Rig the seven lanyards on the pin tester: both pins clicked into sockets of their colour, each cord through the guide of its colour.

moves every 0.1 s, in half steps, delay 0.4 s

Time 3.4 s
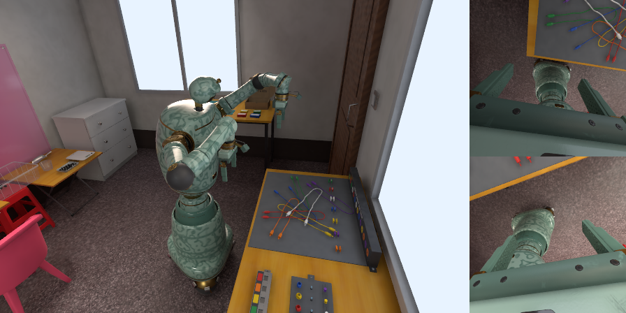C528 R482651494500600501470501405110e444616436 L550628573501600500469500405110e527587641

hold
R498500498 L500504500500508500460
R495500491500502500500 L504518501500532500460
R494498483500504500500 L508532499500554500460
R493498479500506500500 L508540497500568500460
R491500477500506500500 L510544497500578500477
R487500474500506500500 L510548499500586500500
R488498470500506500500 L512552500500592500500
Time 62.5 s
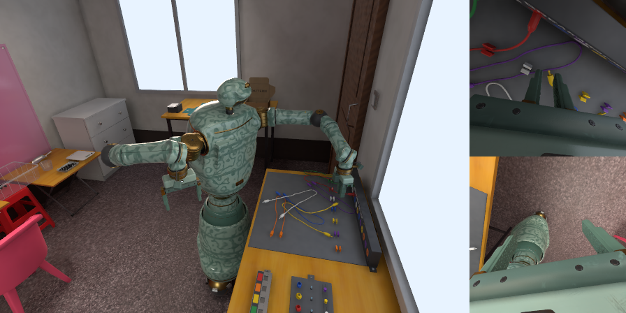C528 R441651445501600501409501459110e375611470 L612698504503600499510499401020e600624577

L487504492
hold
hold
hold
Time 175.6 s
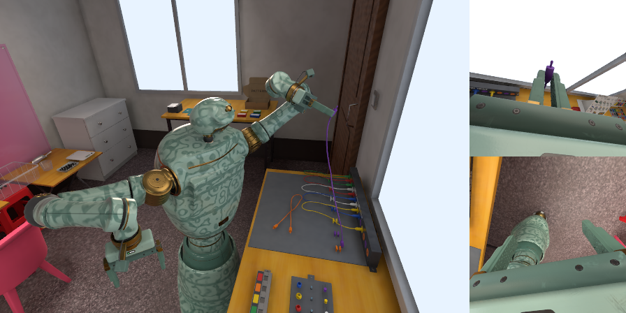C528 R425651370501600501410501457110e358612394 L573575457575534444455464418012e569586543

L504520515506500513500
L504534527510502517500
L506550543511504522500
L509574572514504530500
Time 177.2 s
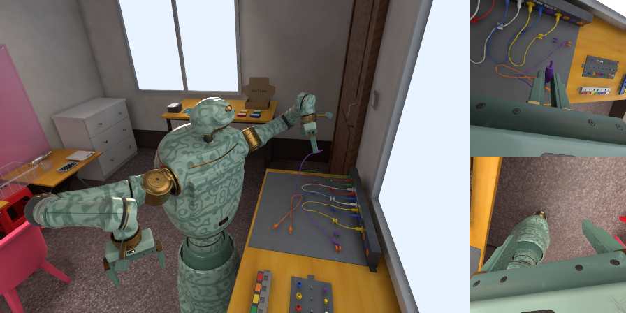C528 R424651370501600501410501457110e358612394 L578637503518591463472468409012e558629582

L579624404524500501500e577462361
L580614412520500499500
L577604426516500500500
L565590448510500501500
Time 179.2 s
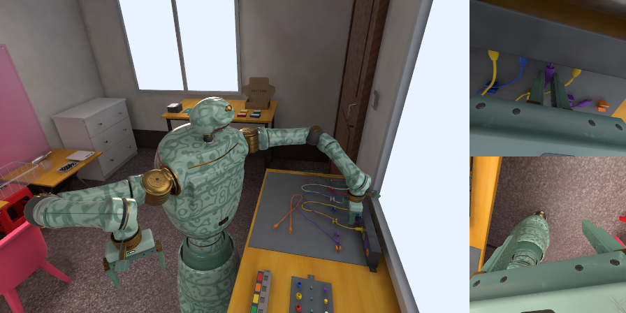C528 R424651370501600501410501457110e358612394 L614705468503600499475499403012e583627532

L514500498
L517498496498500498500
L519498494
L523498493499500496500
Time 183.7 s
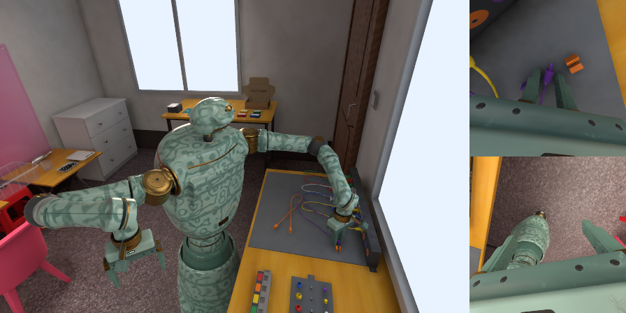C528 R424651370501600501410501457110e358612394 L593712448499600499414499449026e582634517

hold
hold
L502472502496510501500
L504448503488524502500
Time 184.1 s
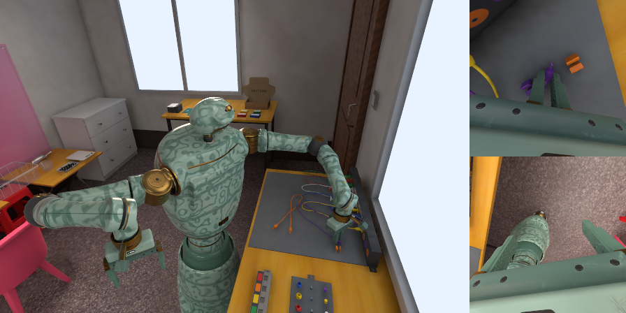C528 R424651370501600501410501457110e358612394 L592712449500600500414500449012e582633517

L505458507473552502500
L505484509460576501500e499514581
L504496513452588494500
L504496513453584488500
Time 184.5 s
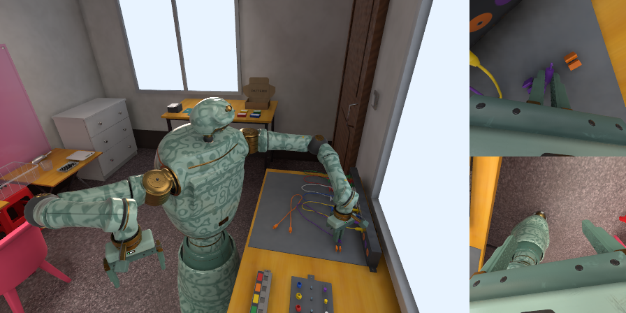C528 R425651370501600501410501457110e358612394 L593708449499600497412498453012e583633518

L503496508471552490500
L502498502488518496500
L498500498498504500500
hold
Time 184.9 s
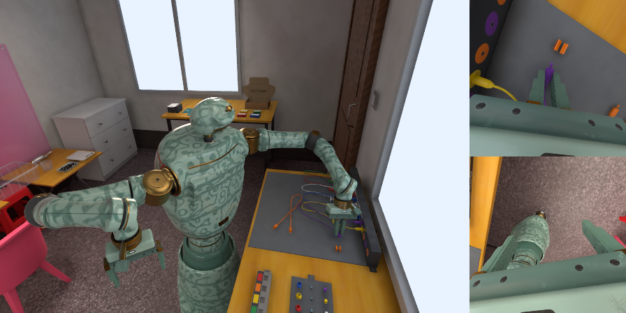C528 R425651370501600501410501457110e358612394 L594705450494596474400494500012e582634534

L498502502
L496516499502500498500
L495530495
L497530496
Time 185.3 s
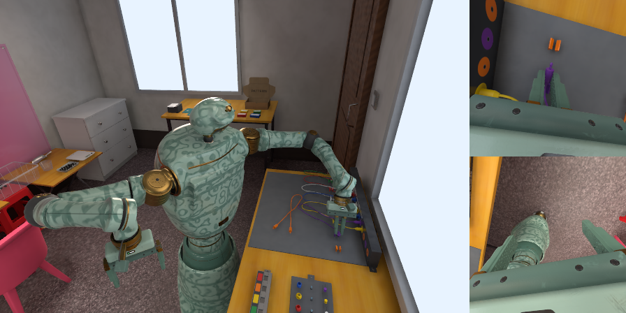C528 R424651370501600501410501457110e358612394 L594705451490593463403500524012e581637540

L498522500
L500510502
L502502498500498500500
L510500487502484500500
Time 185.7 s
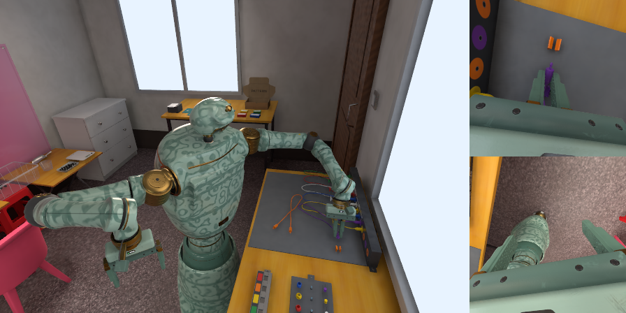C528 R424651370501600501410501457110e358612394 L593709450491593464403500524012e581638539

L518498474506464499500
L527494467512438498500
L531486464516416500500
L531482468520406505500e506470426
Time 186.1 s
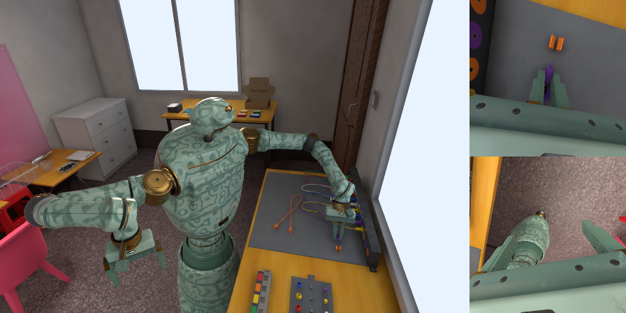C528 R424651370501600501410501457110e358612394 L594711450492593464402500522012e581639538

L530482474521406509500
L527482479519404511500
L522484485517402512500
L519488492512406514500
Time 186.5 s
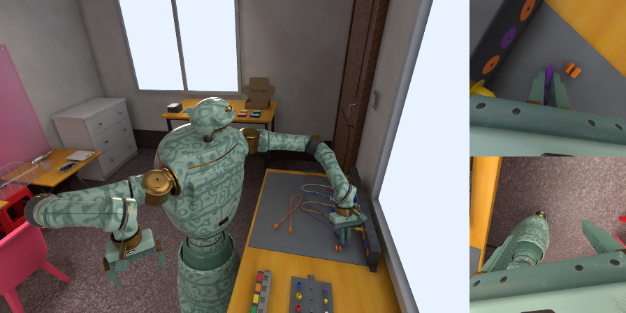C528 R424651370501600501410501457110e358612394 L600709443507596473404499472012e582638529

L517492496510414515500
L510494497505446511500
hold
L500498500500498500500
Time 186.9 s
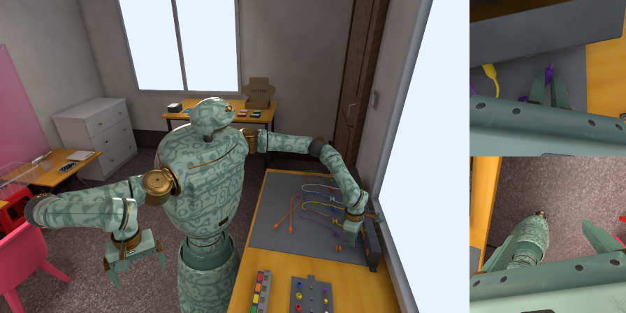C528 R424651370501600501410501457110e358612394 L605706439509599493446499416012e582632512

hold
L498500500
hold
L504500501
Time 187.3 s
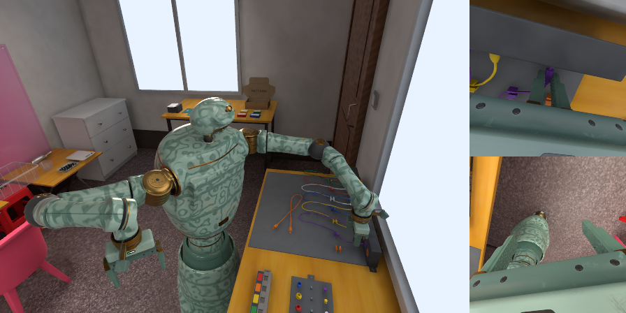C528 R424651370501600501410501457110e358612394 L607705438504600499475500403012e581631506

L510500499500500502500
L513500496
L513500496
L517498496500498498500
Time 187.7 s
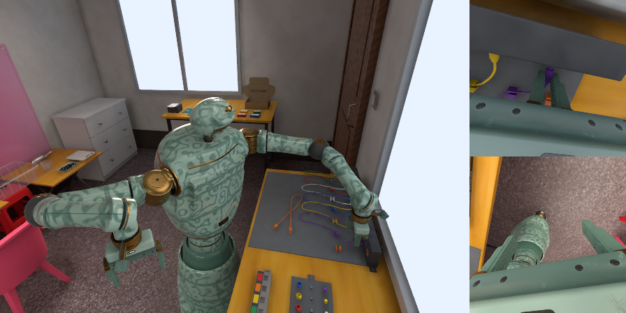C528 R424651370501600501410501457110e358612394 L607705438504600499475500403012e581631505

L521498495499498496500
L527500494497500494500
L525500493
L525500493499500494500
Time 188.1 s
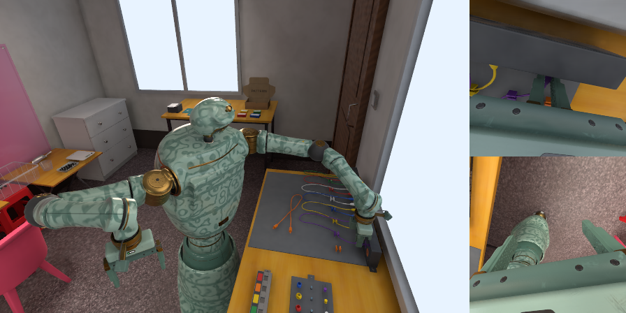C528 R424651370501600501410501457110e358612394 L609706438503600499475500403012e580632503

hold
hold
L506500499499500496500
L496500501500500500500
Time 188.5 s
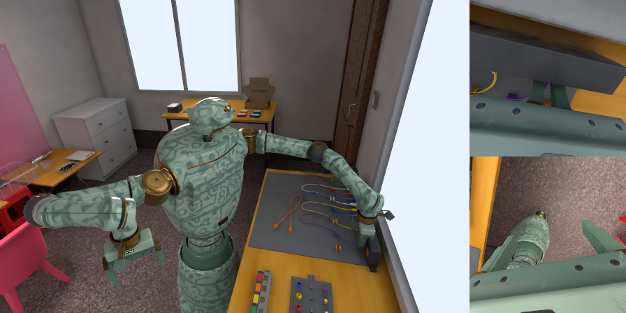C528 R424651371501600501410501457110e358612394 L612705437504600499476500403012e579633502

L494500501
hold
L496500501
hold
